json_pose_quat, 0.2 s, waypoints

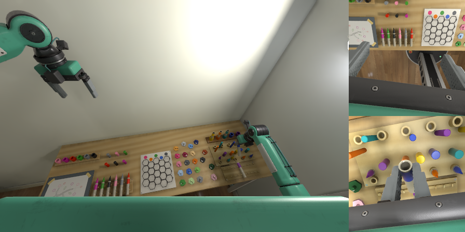R 529 -436 151, 19 3 -98, 17 -98 0, 18. L 502 366 599, 0 0 -100, 0 -100 0, 110. Base. Head 0 49. Camera 132 0 902, 65 0 -76, 0 -100 0
{"right": {"position": [0.529, -0.436, 0.151], "rotation": [0.007, -0.992, -0.087, -0.096], "gripper": 0.018}, "left": {"position": [0.502, 0.366, 0.599], "rotation": [0.001, 1.000, 0.000, -0.001], "gripper": 0.110}, "base": [0.000, 0.000, 0.000], "head": [-0.002, 0.861]}

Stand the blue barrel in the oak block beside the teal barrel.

{"right": {"position": [0.568, -0.448, 0.164], "rotation": [0.013, -0.981, -0.086, -0.174], "gripper": 0.012}}
